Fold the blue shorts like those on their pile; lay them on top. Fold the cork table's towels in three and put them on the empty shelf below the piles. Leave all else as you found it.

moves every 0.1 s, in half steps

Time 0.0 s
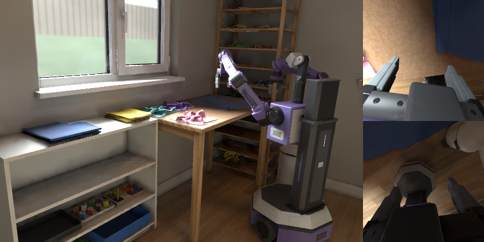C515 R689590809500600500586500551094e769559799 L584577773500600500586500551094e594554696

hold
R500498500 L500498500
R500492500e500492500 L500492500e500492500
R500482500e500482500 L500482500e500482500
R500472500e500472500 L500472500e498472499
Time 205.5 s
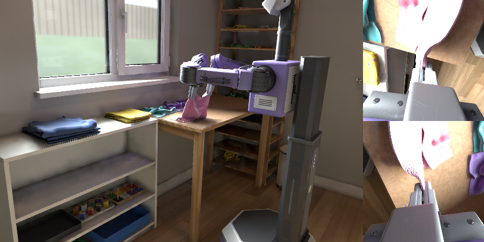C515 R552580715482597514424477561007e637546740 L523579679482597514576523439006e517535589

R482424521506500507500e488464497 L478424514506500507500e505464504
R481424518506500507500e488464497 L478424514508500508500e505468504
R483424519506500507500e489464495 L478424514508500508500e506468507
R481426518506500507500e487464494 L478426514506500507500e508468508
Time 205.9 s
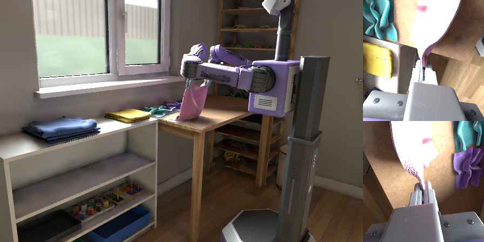C515 R548565718478596518425471560007e634539739 L519565681478596518575528440006e518529590

R481426518506500507500e486466492 L477428516505500509500e510468513
R479430517506500507500 L477430516505500509500e510470513
R480430520506500507500 L479430517508500508500e510472513
R479432517508500508500 L479430517508500508500e510472511
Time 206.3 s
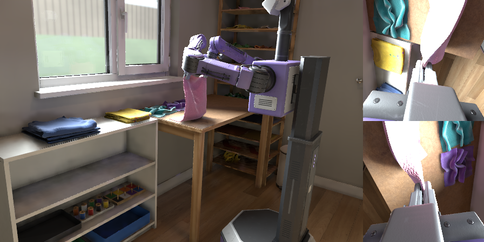C515 R544552722474594521426466558007e632533737 L515552684474594521574534441006e520523593

R481432518508500508500 L478432514508500508500e511474514
R480432515508500508500 L478430514505500509500e513472515
R479430517506500507500 L480432515505500509500e514472517
R479430517505500509500 L479430517507500510500e515472515
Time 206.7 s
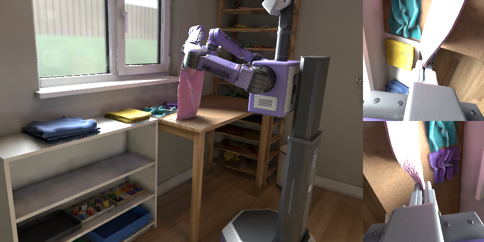C515 R541539725469592525428460557007e628527735 L510539687469592524572539443006e522518596

R479430517505500509500 L479432517508500508500e516474518
R481432518508500508500 L479430517508500508500e518474519
R481432518508500508500 L480430515506500507500e519474522
R479432517508500508500 L480430515507500510500e521474522
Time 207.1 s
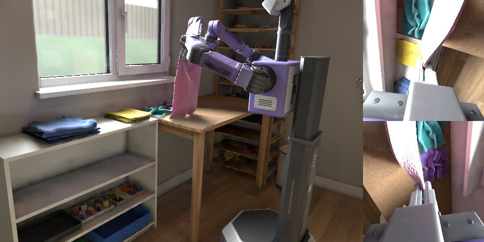C515 R537526728465589528430455555007e625521732 L507526690465590528570545444006e526513599

R479430517505500509500 L480430515507500510500e523474523
R483434514506500507500 L480436515508500508500
R489456510 L485456509
R496480505 L494480504
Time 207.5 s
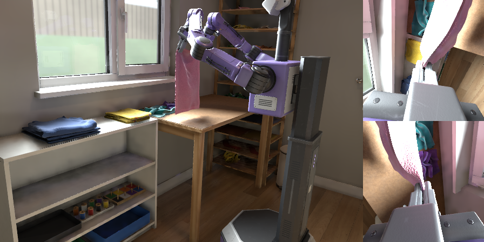C515 R534515731461587531432451554007e622516727 L503515693462587531568549446006e530508603

hold
hold
hold
hold
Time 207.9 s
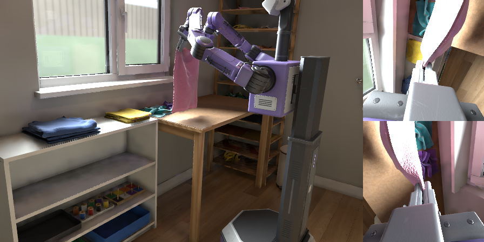C515 R533514731461587531432450554007e622516727 L503514693461587531568550446006e530508603

hold
hold
hold
hold
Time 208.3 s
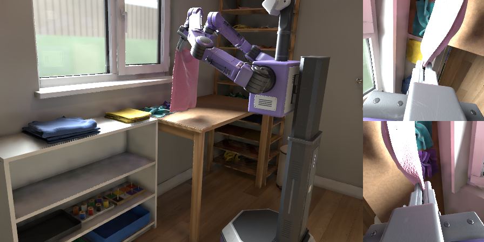C515 R533514731461587531432450554007e622516727 L503514693461587531568550446006e530508603

hold
hold
hold
hold
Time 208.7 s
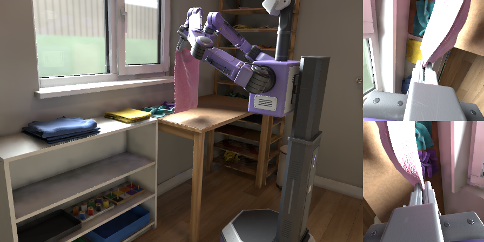C515 R533514731461587531432450554007e622516727 L503514693461587531568550446006e530508603

hold
hold
hold
hold
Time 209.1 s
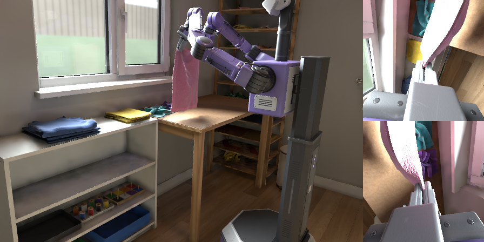C515 R533514731461587531432450554007e622516727 L503514693461587531568550446006e530508603

hold
hold
hold
hold
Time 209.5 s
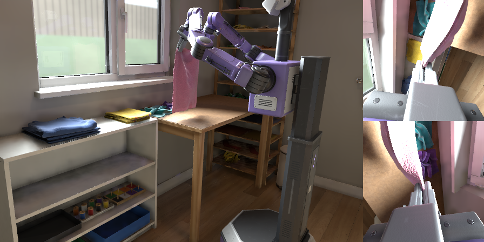C515 R533514731461587531432450554007e622516727 L503514693461587531568550446006e530508603

hold
hold
hold
hold
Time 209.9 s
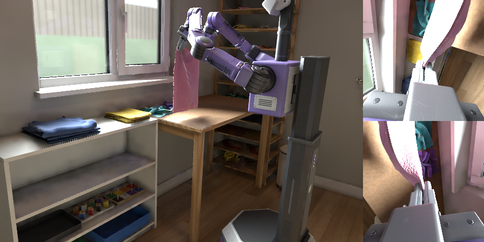C515 R533514731461587531432450554007e622516727 L503514693461587531568550446006e530508603

hold
hold
hold
hold
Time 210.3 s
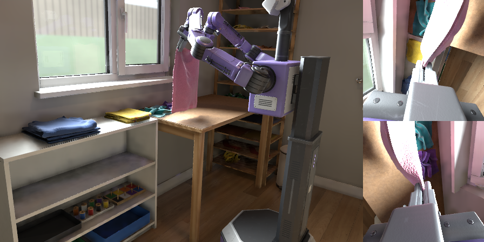C515 R533514731461587531432450554007e622516727 L503514693461587531568550446006e530508603

hold
hold
hold
hold
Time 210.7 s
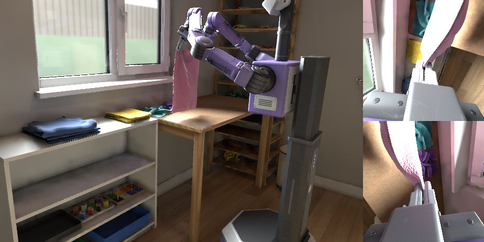C515 R533514731461587531432450554007e622516727 L503514693461587531568550446006e530508603

hold
hold
hold
hold
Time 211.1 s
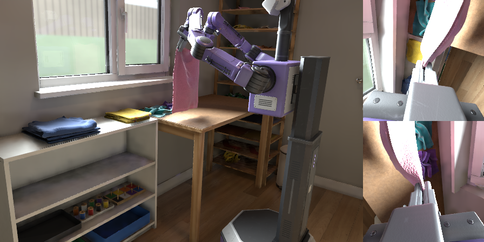C515 R533514731461587531432450554007e622516727 L503514693461587531568550446006e530508603

hold
hold
hold
hold
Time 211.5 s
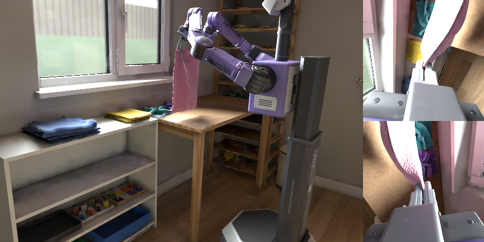C515 R533514731461587531432450554007e622516727 L503514693461587531568550446006e530508603

hold
R499500502 L499500502
R493506506501500503500 L493506506501500503500
R484512511 L486512511
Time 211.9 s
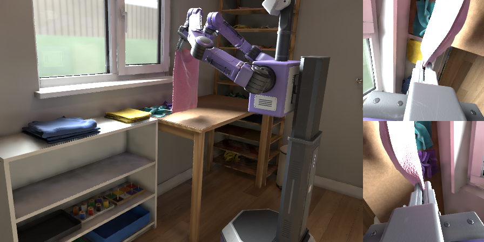C515 R533515732460586531432449554007e622516727 L502515694461586531568550446006e530508604

R480518515 L480518515501500503500
R479520517502500501500 L479520517501500503500
R479520517503500503500 L477520516503500503500
R479518517 L479518517
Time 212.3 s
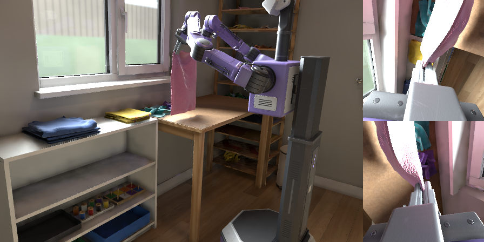C515 R529519735459585532433448553007e620518727 L498518697460586532567552446006e530510605

R480516515e486518496 L479516517503500503500
R484518512502500501500 L483518514
R501524498499500497500 L501524498498500499500e489518495
R523530482497500497500 L524530480496500494500e480518480
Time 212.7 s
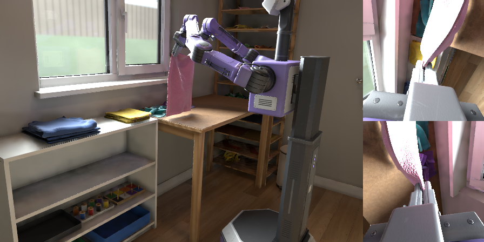C515 R527523736460586532433448553007e618521727 L496523698459586532567552446006e529512607

R540534470494500493500 L541534468494500493500
R545534463492500492500 L544534465494500493500
R544536465493500490500 L544534465493500490500
R541538466493500490500e529508519 L541536466493500490500
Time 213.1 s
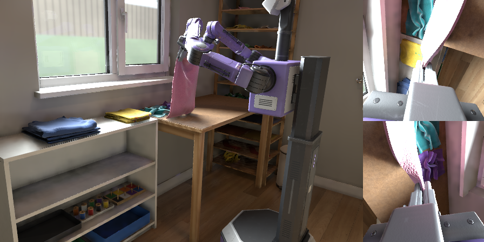C515 R535529730463588529431453555007e624523731 L504529692464589529569546445006e525515600

R541538466491500490500e523512517 L541536466493500490500
R541536466491500490500 L540538465493500490500
R541540466492500492500 L540540465493500490500e486512476
R539546467492500492500 L539546467492500492500
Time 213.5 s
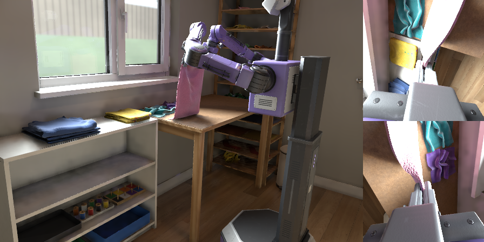C515 R542537724468591525429459557007e629525735 L512536686469591525572540443006e523516594

R537550471492500492500 L537550471492500492500
R537550471493500490500 L536550472492500492500
R537550471495500491500 L537550471493500490500
R537550471493500490500e521518512 L537548471495500491500e489518480
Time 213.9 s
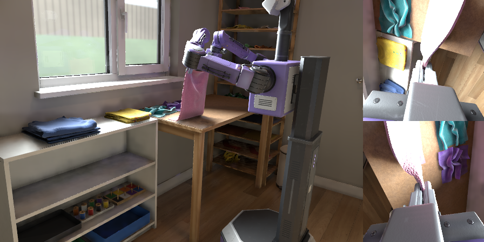C515 R549546718473594522427465558007e634528738 L519546680473594522573535442006e521518590

R537550471492500492500e519520511 L536550468494500493500e489520480
R535550470492500492500e519520511 L535550470492500492500e491518481
R535550470494500493500e520516509 L535550470492500492500e492514483
R537550471494500493500e518516508 L537550471492500492500e493516486
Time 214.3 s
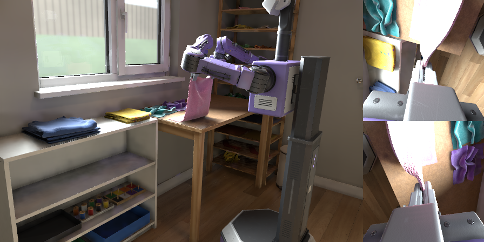C515 R556555713477596518425470560007e638531740 L525555675477596518575529440006e519522586

R537550471494500493500e518520508 L537550471494500493500
R537550471495500491500 L537550471495500491500
R534546473495500491500 L534548473495500491500
R531544474492500492500 L531546474492500492500
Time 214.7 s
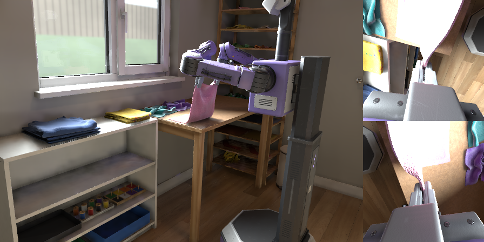C515 R563565708481597515424476561007e641535741 L532564670481597515576524440006e517525583

R528542475492500492500 L528542475492500492500
R530542476494500493500 L528540475492500492500
R530542476494500493500e510520502 L530542476494500493500e496518489
R528542475494500493500e510524502 L530542476494500493500e496522494
